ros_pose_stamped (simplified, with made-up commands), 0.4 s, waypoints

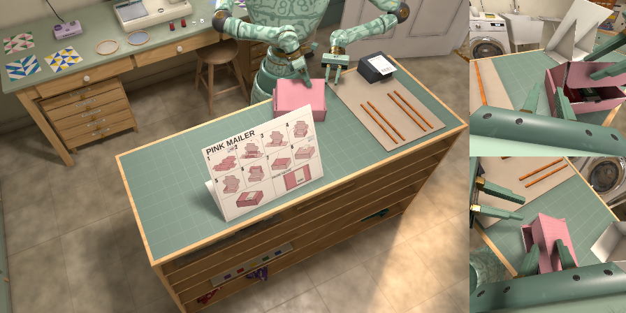R 461 179 145, 20 53 -82, 93 17 33, 35. L 403 272 112, 93 -1 -36, -4 -100 -7, 29. Base. Camera 1644 225 1220, -56 -18 -81, -26 96 -4
right_pose: {position: {x: 0.4615, y: 0.1794, z: 0.1455}, orientation: {x: -0.576, y: -0.761, z: -0.285, w: 0.086}}
right_gripper: {position: 0.0345}
left_pose: {position: {x: 0.4031, y: 0.2722, z: 0.1122}, orientation: {x: -0.823, y: 0.037, z: -0.567, w: 0.019}}
left_gripper: {position: 0.0293}
base: {forward: 0.0000, left: 0.0000, turn_left: 0.000}

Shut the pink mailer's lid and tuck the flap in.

right_pose: {position: {x: 0.4455, y: 0.1778, z: 0.1167}, orientation: {x: -0.530, y: -0.760, z: -0.376, w: -0.001}}
right_gripper: {position: 0.0335}
left_pose: {position: {x: 0.4094, y: 0.2892, z: 0.1036}, orientation: {x: -0.876, y: 0.068, z: -0.477, w: 0.006}}
base: {forward: -0.0001, left: -0.0001, turn_left: 0.000}
